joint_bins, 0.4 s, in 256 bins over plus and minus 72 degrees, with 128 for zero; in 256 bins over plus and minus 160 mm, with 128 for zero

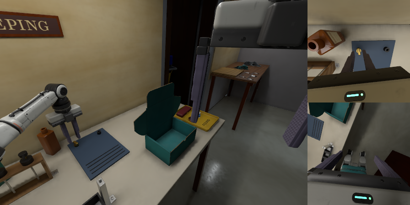R joints 144 10 -105 78 -38 98 -115, 374 -12 392, 0 0 -100, 0 -100 0, 128. L joints 46 65 -24 60 63 -102 62, 438 626 60, 0 0 -100, 99 -17 0, 32. Torso joints 364. Base. Camera 153 39 523, 80 38 -45, 43 -90 0

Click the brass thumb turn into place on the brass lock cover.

128 128 128 128 128 128 128 255 123 127 129 127 128 133 132 63 128 128 128 128
